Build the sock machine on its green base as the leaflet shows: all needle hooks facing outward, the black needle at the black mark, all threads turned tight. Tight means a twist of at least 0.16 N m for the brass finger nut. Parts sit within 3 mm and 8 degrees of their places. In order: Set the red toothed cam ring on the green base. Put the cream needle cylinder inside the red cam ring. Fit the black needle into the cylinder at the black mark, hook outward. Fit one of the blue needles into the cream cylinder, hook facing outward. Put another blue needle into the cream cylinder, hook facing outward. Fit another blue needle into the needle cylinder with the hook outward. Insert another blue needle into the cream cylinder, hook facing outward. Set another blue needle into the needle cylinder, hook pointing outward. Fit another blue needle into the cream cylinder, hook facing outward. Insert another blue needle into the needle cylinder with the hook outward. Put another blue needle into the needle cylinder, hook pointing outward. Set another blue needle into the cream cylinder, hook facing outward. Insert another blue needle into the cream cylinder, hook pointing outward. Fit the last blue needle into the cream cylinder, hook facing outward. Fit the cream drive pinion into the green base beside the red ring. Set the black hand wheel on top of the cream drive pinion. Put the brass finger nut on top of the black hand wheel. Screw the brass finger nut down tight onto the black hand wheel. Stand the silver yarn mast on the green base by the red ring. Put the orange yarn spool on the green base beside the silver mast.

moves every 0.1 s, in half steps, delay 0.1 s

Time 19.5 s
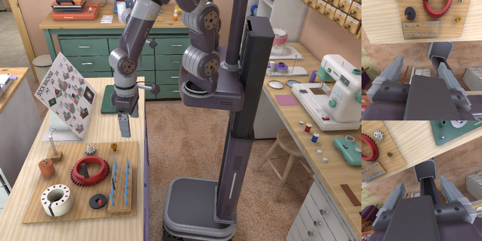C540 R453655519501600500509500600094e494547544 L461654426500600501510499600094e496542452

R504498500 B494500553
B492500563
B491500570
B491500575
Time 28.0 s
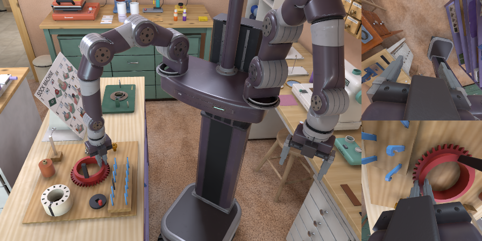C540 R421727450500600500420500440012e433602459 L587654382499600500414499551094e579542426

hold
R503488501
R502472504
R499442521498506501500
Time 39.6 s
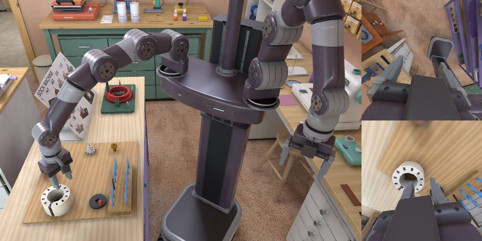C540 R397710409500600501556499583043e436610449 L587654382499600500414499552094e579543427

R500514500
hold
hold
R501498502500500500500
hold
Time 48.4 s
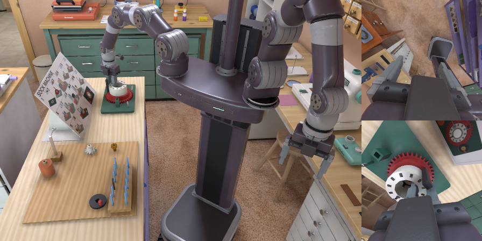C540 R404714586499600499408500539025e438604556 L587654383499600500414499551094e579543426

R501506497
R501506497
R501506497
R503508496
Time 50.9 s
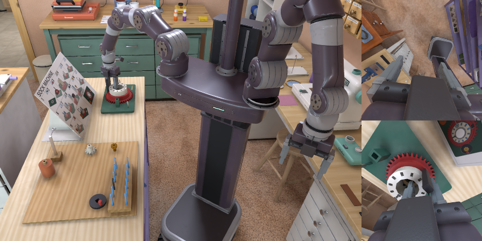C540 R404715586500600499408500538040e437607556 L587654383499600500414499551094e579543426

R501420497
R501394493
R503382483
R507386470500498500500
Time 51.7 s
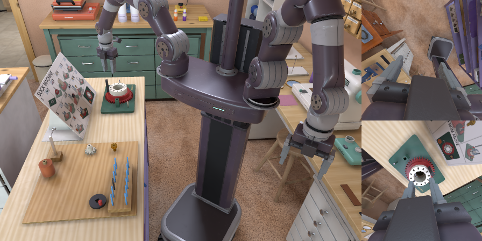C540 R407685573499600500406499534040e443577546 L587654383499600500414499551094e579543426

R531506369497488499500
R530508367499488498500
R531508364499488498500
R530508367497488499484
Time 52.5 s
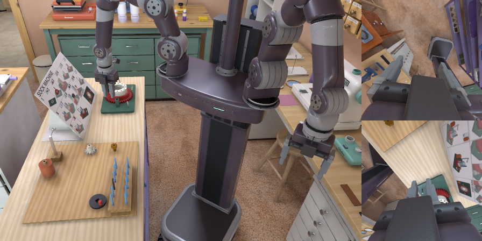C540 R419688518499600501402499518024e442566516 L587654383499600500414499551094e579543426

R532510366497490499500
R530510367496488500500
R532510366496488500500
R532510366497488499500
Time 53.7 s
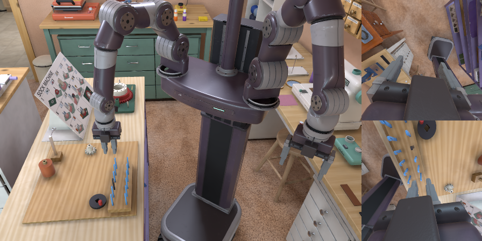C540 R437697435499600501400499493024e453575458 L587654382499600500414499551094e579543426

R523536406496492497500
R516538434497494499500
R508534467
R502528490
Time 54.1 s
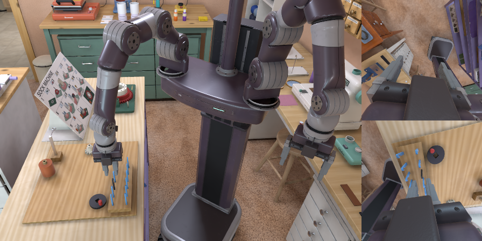C540 R441705417500600501401500488024e457585446 L587654382499600500414499552094e579543426

R501516502
hold
hold
hold
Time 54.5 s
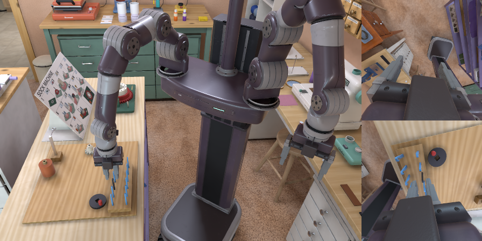C540 R441708417500600500401500488024e457589444 L587654382499600500414499551094e579543426

hold
hold
hold
R499500503
R498500505
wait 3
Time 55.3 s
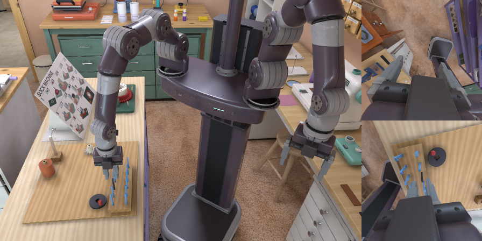C540 R441708417500600500401500488024e456589444 L587654382499600500414499551094e579543426

R499516503
R497534504500498500500
R498538505
R499528503
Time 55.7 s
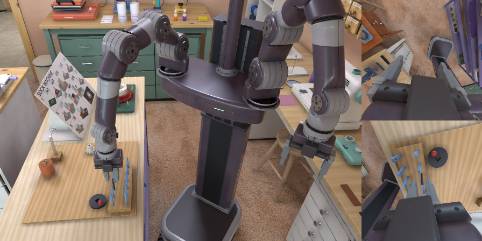C540 R441712418500600501401500487024e456592443 L587654382499600500414499551094e579543426

R501514502
R501504502498500501476
hold
hold
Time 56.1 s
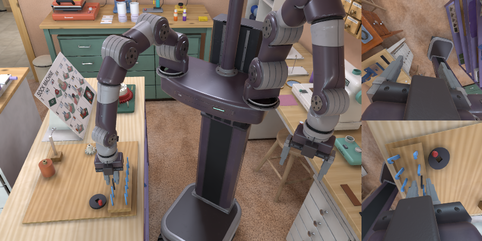C540 R441716417500600500401500487009e455595443 L587654382499600500414499551094e579543426

hold
R501496502
R501490502
R501480502
R499466503
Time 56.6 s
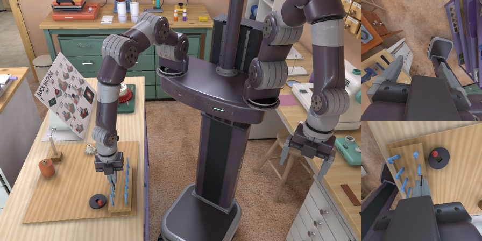C540 R441715417500600500401500487004e455595443 L587654382499600500414499551094e579543426

R499450503
R498420510500502500500
R498398523500506500500
R494400556502516499500
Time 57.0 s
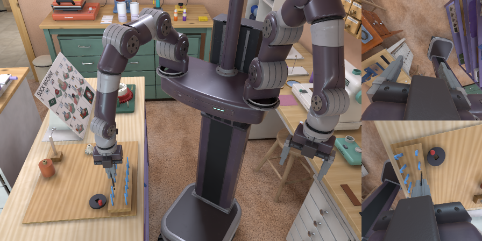C540 R440704418499600499401499487004e457585446 L587654382499600500414499551094e579543426

R490420592502526499500
R485454619501532497500
R484480635504536498500
R483494640504538498500
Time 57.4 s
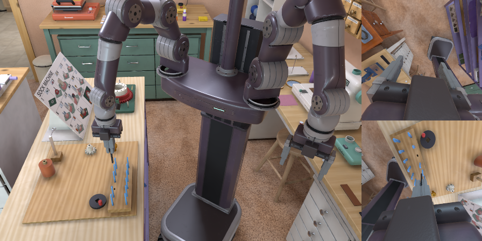C540 R439688435500600498400500504004e457568460 L588654382499600500414499551094e579543426

R483498642502538499500
R486496643503538501500
R486496643503538501500
R485496641503538501500
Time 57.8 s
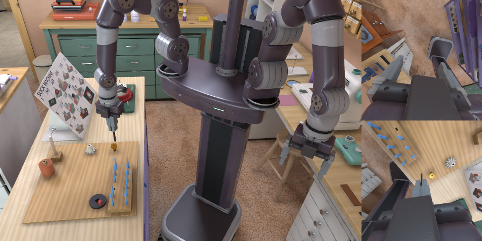C540 R435687464500600499405501531004e452563476 L587654382499600500414499551094e579543426

R486496643503538501500
R486496643504538498500
R486498643504540498500
R486498643504538500500
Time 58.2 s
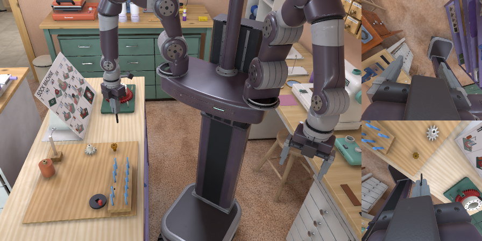C540 R432686492500600498417501556004e448561496 L587654383499600500414499551094e579543426

R485498646503538501500
R486498643502538499500
R487500645504538498500
R488502642504538500500
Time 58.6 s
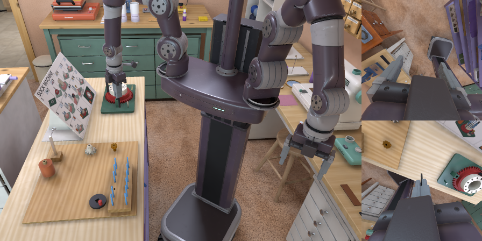C540 R429686521500600498436501577004e447562517 L587654383499600500414499551094e579543426

R486502643504540500500
R486504643504538498500
R487508640504538498500
R488512638504538498500
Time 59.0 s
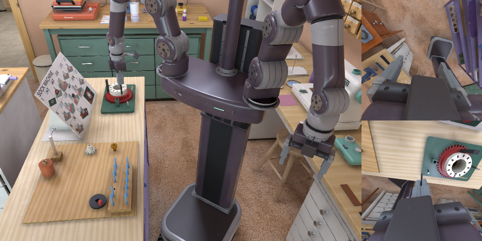C540 R426686551500600498459501591004e449566535 L587654383499600500414499551094e579543426

R489518631503536501500
R491528607503530501500
R494534574503520501500
R497534539503510501500
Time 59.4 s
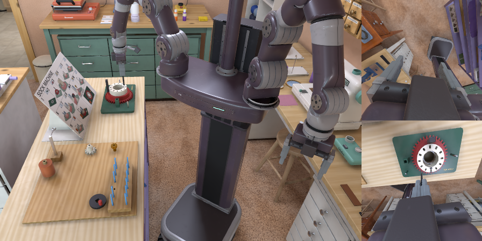C540 R423690577500600499483501599004e450575550 L587654383499600500414499551094e579543426

R500528513503504501500
R500516500
hold
hold
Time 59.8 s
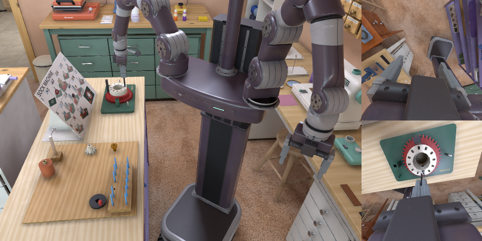C540 R423696582500600500488500599004e449581554 L587654383499600500414499551094e579543426

hold
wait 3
R501498497
R502498495
hold
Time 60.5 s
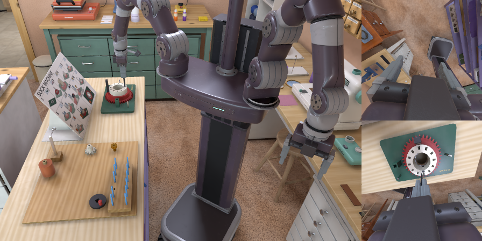C540 R423696582500600500488500599004e449581554 L587654383499600500414499551094e579543426

hold
hold
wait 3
R501498502
R501500506
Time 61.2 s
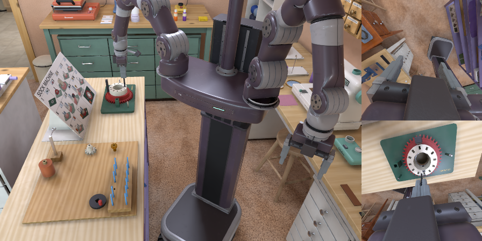C540 R423696582500600500488500599004e449581553 L587654383499600500414499551094e579543426

R502502508
R503502510
R502502508
R501506502
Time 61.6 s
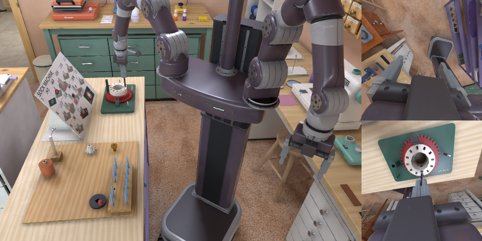C540 R423697584500600500488500599004e449582554 L587654383499600500414499551094e579543426

R500508500
R499508498
R502508499
R502510499
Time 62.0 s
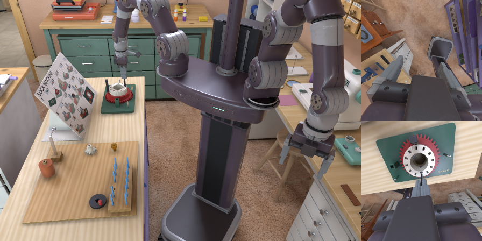C540 R423699584500600500488500599004e448584555 L587654383499600500414499551094e579543426

R502510499
R501508497
R501508497
R500508500
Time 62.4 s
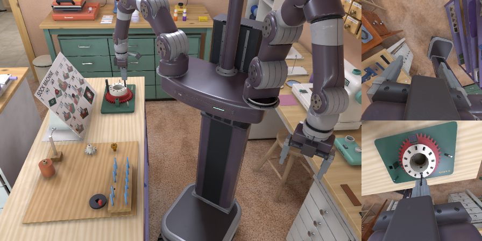C540 R423701584500600500488500599004e448585556 L587654383499600500414499551094e579543426

R500510500
R501510497
R501510497
R502508499
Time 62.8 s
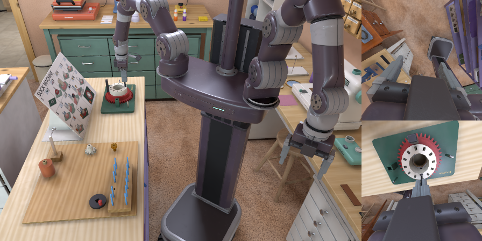C540 R423703584500600500488500599004e448587556 L587654383499600500414499551094e579543426

R502508499
R501508497
R501510497
R502510499
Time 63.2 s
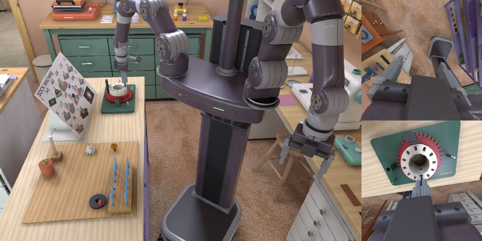C540 R423705584500600500488500599004e447589557 L587654383499600500414499551094e579543426

R502508499
R501508497
R501506497
R501506497
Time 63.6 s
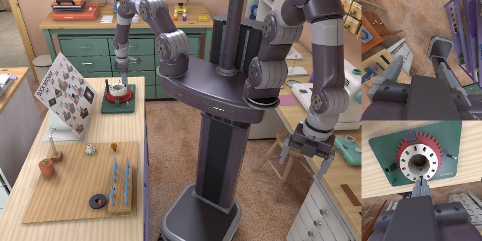C540 R423707584500600500488500599004e447591557 L587654383499600500414499551094e579543426

hold
hold
R500500500
hold
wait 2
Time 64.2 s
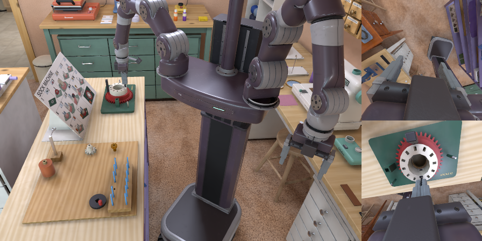C540 R423707584500600500488500599004e447591557 L587654383499600500414499551094e579543426

R502498499
hold
hold
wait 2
R499498498500500500510
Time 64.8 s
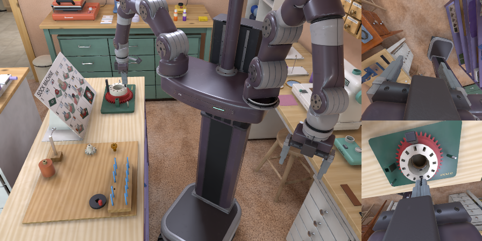C540 R423707584500600500488500599004e447591557 L587654383499600500414499551094e579543426

R499498498500500500506
hold
R502498499
R502496499
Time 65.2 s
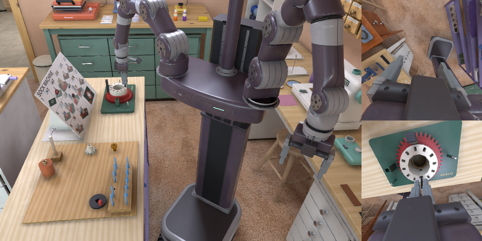C540 R423707584500600499488500599010e447591557 L587654383499600500414499551094e579543426

R501490497
R501478497
R501462497
R504454485502504499500
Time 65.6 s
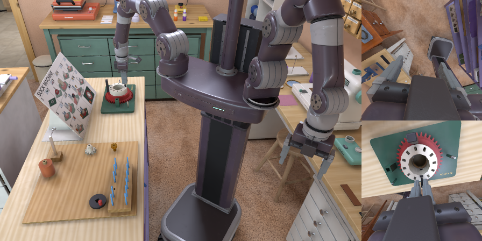C540 R423705584500600500488500599010e447589557 L587654383499600500414499551094e579543426

R506454459500514500500
R509460424500524500500
R510470390499534498500
R512482371497540499500
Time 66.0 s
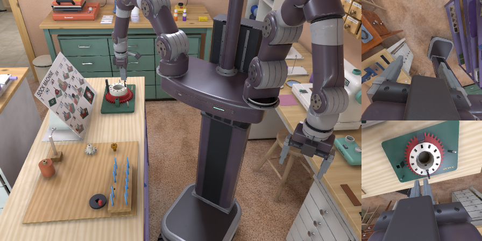C540 R424696576499600501497499600010e448579551 L587654383499600500414499551094e579543426

R513490364498544501500
R516494365498544501514
R516496365497542499500
R515498363497542499500
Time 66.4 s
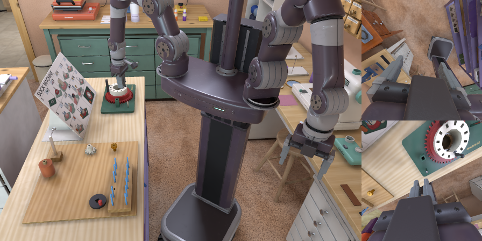C540 R427694549500600501527499596024e446571536 L587654383499600500414499551094e579543426

R516500361497544499500
R515502363498544501500e490494407
R515504363498544501500e507502398 Le500502504
R517504362498544501500e516506394 Le501500502
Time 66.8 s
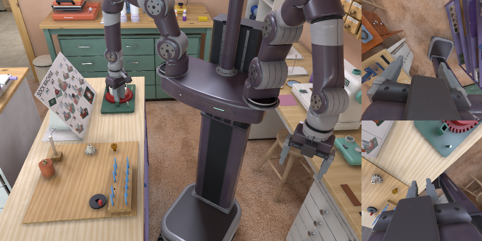C540 R429694520500600501556499583024e442568517 L587654383499600500414499551094e579543427

R517504362497544499500e520506396 Le501496497
R516506365497544499500e514508397
R516508365497544499500e514510397
R515510363498544501500e518514397
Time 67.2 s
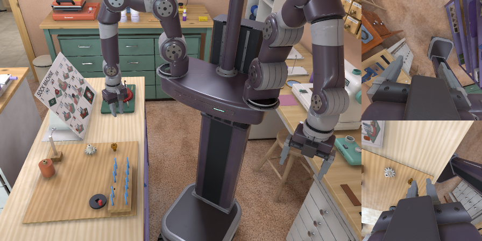C540 R433695492500600501579499562024e445570495 L587654383499600500414499551094e579543426

R515512363498544501500e528518403 Le500498500
R516516365496544500500
R517522364496542500500
R516528383496536500500
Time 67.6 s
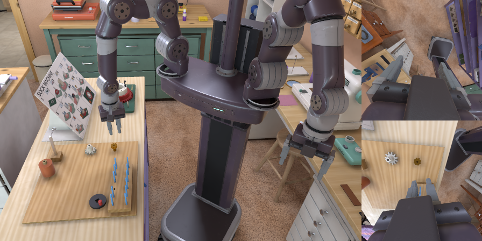C540 R435698464500600501594500534024e449573474 L587654383499600500414499551094e579543426

R511536410496528500500
R506538445497518499500
R504534476497508499500
R502524495
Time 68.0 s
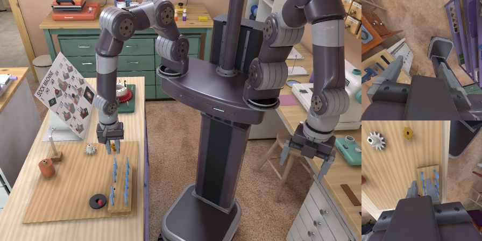C540 R437705445500600501599500513024e451582460 L587654382499600500414499552094e579543426

hold
hold
hold
hold
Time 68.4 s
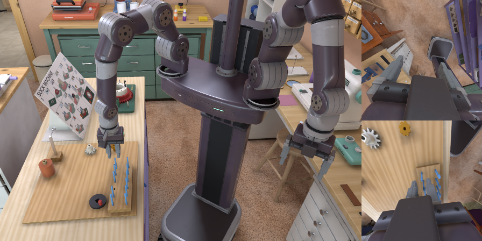C540 R437708444500600500599500513024e450584459 L587654383499600500414499551094e579543426

hold
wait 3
R502498504
hold
R500500504
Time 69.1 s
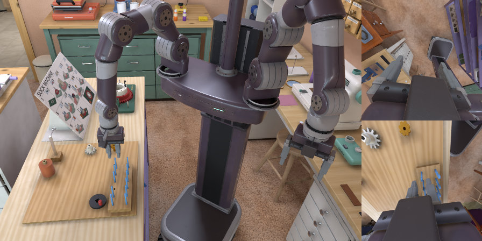C540 R437708444500600500599500513024e450584459 L587654382499600500414499551094e579543426

hold
hold
R501498502
R501508502
R501526502
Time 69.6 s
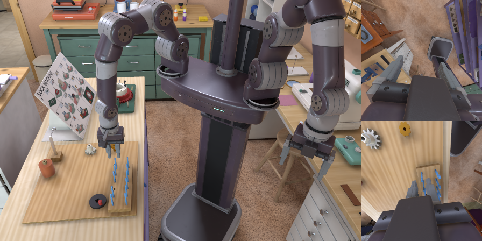C540 R437708444500600500599500513024e450585459 L587654382499600500414499551094e579543426

R501536502
R498532501
R499520503
R502508504
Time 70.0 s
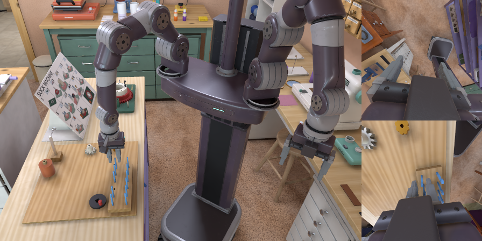C540 R437715444501600500599499513024e449590457 L587654382499600500414499551094e579543426

R501500502498502501476
R501498502
R501498502500500500500
hold
